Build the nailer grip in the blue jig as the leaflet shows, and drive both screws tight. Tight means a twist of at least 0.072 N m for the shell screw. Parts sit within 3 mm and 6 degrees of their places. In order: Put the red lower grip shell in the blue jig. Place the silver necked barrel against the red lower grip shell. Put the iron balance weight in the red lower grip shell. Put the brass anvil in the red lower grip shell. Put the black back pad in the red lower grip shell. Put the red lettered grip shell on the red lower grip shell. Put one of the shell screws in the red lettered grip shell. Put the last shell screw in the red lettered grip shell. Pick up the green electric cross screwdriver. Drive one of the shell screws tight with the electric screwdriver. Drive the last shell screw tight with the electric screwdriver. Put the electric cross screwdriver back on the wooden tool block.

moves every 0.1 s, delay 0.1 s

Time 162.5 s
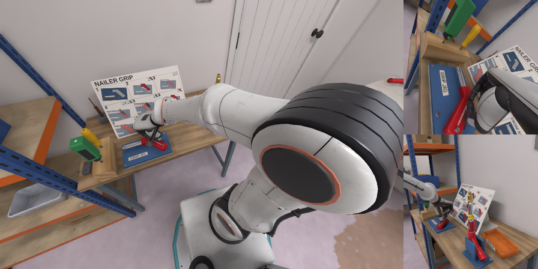C551 R438640358499599516408493537000t524553654i526577657m509562594r486559584l469558576e531529273

Rm500498505l501498504
Rt500496501m500498505r500500503l501498504
Rm500499504r500500503l501499504
Rm499502506r500500503
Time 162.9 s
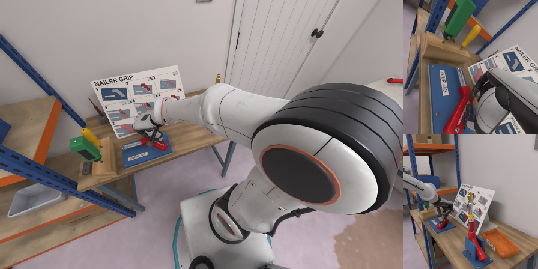C551 R438640358499599516408493537007t524545654i525587656m509560599r486559587l470556580e531529273

Rm499501503r500500503l500500503
Rm500501502
Rm500501501r500499502l500500502
hold
Rr500499501
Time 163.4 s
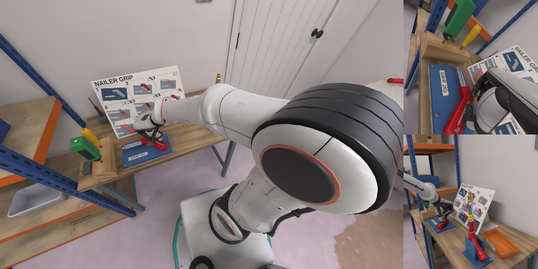C551 R438640358499599516408493537008t524545655i525588656m509561605r486558592l469555584e531529273

R501494500m500500501r500499501
R501486500r500499501
R501479500
R501476500
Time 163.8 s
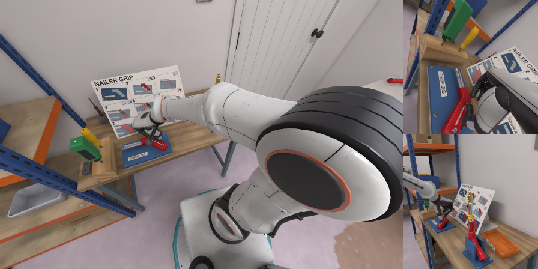C551 R438637358499599516407493537008t524545655i525588656m509561605r486557594l469555585e532529271

R501480500
R501491500
hold
hold
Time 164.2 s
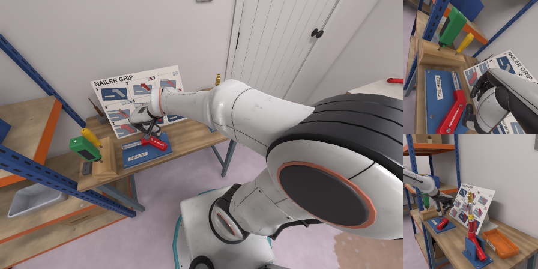C551 R438630359499599516408493537008t524545655i525588656m509561605r486557594l469555585e535529269

hold
Rt500499501i499502503m500500501
Rt500491510i498514514m499502516
Rt499469521i500534521m498514544
Rt501450519i506545516m498554564
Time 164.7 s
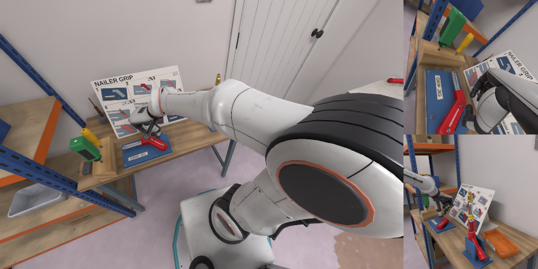C551 R438630359499599516408493537014t524542659i524593663m509561611r486557594l469555585e534529269

Rt500453508i505541504m500581550
Rt497472498i508522498m502568521
Ri505509498m502530501
Rt498497499m501510499
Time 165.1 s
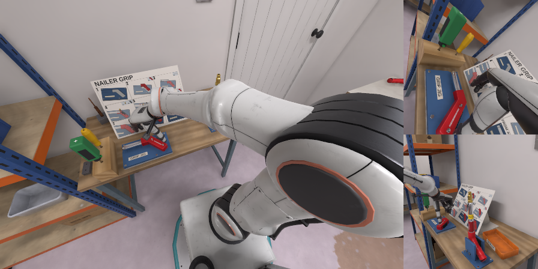C551 R438630359499599516407493537134t523487676i530646678m508639678r486557594l469555585e534529269

hold
hold
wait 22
R500497499500499500500t500502501i500499500m500498500
R496489496500496500500t500511501i500494501m500493500
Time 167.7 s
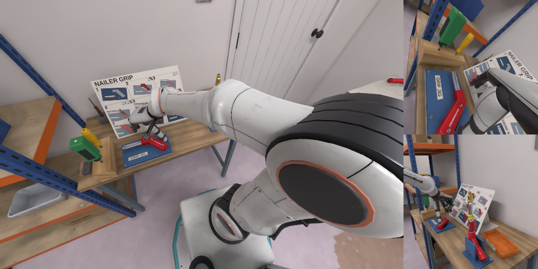C551 R438630358499599516407493537136t521485675i533649677m509649677r486557594l469555585e534529269

R491478492501493500500t500517502i500489501m500488501
R487467489501491500500t500513500i500486500m500487500
R484460486501489499500t500511500i500488500m500488500
R482456484501487499500t500511500i501489500m500488500
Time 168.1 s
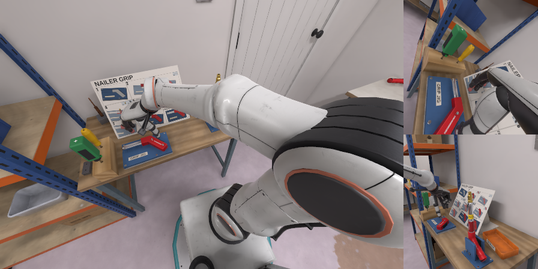C551 R434620355498599517404493527111t521502677i533633678m509635678r486557594l469555585e536529268

R481457483501486499500t500514500i501488500m500488500
R479456482501485499500t500512500i500488500m500488500
R478457482502486499500t500510500i500488500m500488500
R477460481502486499500t500509500i500488500m500488500
